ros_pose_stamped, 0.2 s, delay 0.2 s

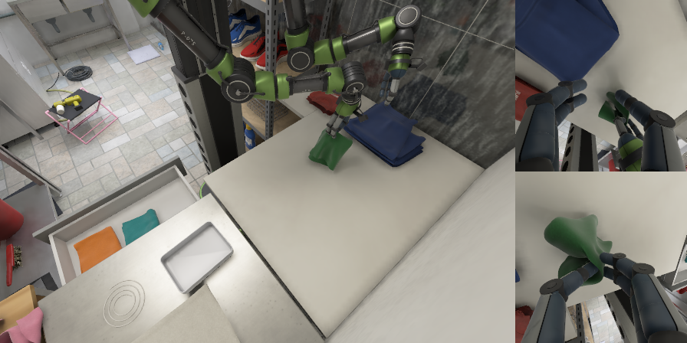R 410 235 1030, 0 -31 -95, 0 -95 31, 0, tips 0 -11 143, 12 6 146, -12 6 146. L 459 425 1133, 14 -7 -99, 63 -77 15, 40, tips 0 29 145, 12 -28 147, -12 -28 146. Base. Camera 757 -376 1710, -46 33 -82, 61 80 -2
right_pose: {position: {x: 0.4096, y: 0.2351, z: 1.0302}, orientation: {x: 0.988, y: -0.001, z: 0.000, w: 0.155}}
right_gripper: {position: 0.0003}
right_thumb: {thumb_x: 0.0000, thumb_y: -0.0112, thumb_z: 0.1430}
right_index: {index_x: 0.0115, index_y: 0.0063, index_z: 0.1460}
right_middle: {middle_x: -0.0115, middle_y: 0.0060, middle_z: 0.1458}
left_pose: {position: {x: 0.4594, y: 0.4246, z: 1.1328}, orientation: {x: 0.938, y: 0.337, z: 0.054, w: 0.059}}
left_gripper: {position: 0.0399}
left_thumb: {thumb_x: 0.0000, thumb_y: 0.0289, thumb_z: 0.1451}
left_index: {index_x: 0.0115, index_y: -0.0284, index_z: 0.1465}
left_middle: {middle_x: -0.0115, middle_y: -0.0279, middle_z: 0.1462}
base: {forward: 0.0000, left: 0.0000, turn_left: 0.000}

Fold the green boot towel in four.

right_pose: {position: {x: 0.4099, y: 0.2344, z: 1.0002}, orientation: {x: 0.991, y: -0.001, z: 0.001, w: 0.137}}
right_gripper: {position: 0.0000}
right_thumb: {thumb_x: 0.0000, thumb_y: 0.0093, thumb_z: 0.1325}
right_index: {index_x: 0.0115, index_y: -0.0109, index_z: 0.1372}
right_middle: {middle_x: -0.0115, middle_y: -0.0119, middle_z: 0.1364}
left_gripper: {position: 0.0397}
left_thumb: {thumb_x: 0.0000, thumb_y: 0.0288, thumb_z: 0.1451}
left_index: {index_x: 0.0115, index_y: -0.0288, index_z: 0.1464}
left_middle: {middle_x: -0.0115, middle_y: -0.0278, middle_z: 0.1462}
base: {forward: 0.0000, left: 0.0001, turn_left: 0.000}
